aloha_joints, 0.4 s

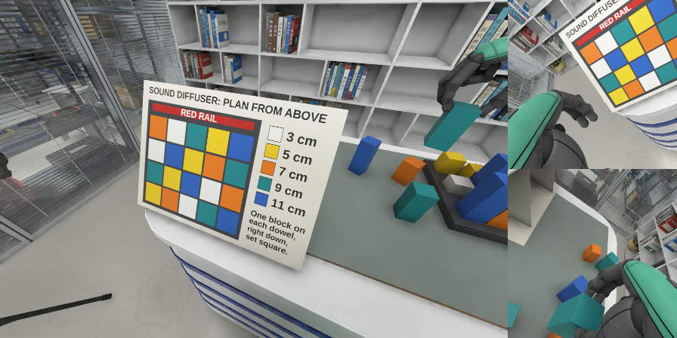R joints 125 67 -77 69 114 -92 -45, 585 -405 252, 1 -1 -100, 59 81 0, 35, tips 15 20 125, 24 70 126, 6 70 126, -10 43 57, -21 41 52. L joints 151 103 -82 138 105 -95 27, 364 313 253, 0 -1 -100, -98 20 0, 62, tips 15 -8 124, 24 -86 125, 6 -86 125, -10 -40 66, -21 -39 60. Torso joints 98. Base. Head 0 22. Camera 242 0 392, 75 0 -66, 0 -100 0
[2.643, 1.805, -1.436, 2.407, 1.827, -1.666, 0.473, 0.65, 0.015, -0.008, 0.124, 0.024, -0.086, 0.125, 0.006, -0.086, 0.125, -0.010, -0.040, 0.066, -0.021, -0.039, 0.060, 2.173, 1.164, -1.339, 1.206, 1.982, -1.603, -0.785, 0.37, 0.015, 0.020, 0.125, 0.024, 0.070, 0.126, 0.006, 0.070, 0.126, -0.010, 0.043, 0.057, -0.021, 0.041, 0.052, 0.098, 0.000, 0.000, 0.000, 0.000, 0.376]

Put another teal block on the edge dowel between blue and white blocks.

[2.644, 1.804, -1.436, 2.406, 1.827, -1.667, 0.473, 0.65, 0.015, -0.008, 0.124, 0.023, -0.086, 0.125, 0.006, -0.086, 0.125, -0.010, -0.040, 0.066, -0.021, -0.039, 0.059, 2.238, 1.180, -1.356, 0.942, 2.022, -1.868, -1.163, 0.21, 0.016, 0.030, 0.123, 0.024, 0.065, 0.125, 0.006, 0.065, 0.124, -0.011, 0.043, 0.057, -0.021, 0.041, 0.051, 0.097, 0.000, 0.000, 0.000, -0.001, 0.376]
